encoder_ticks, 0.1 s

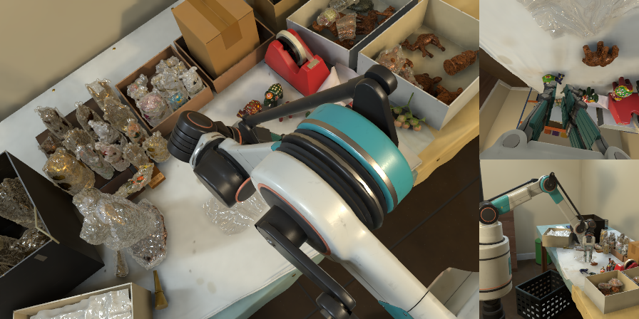R joints -8 68 145 -39 111 -66, 664 -65 825, -29 -63 -72, 91 -41 0, 18. Torso joints 161. Camera 301 149 1694, 44 -12 -89, -58 -79 -18
1962,2826,3695,1600,3315,1301,18,161

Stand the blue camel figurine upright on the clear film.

1963,2829,3699,1599,3313,1297,18,161
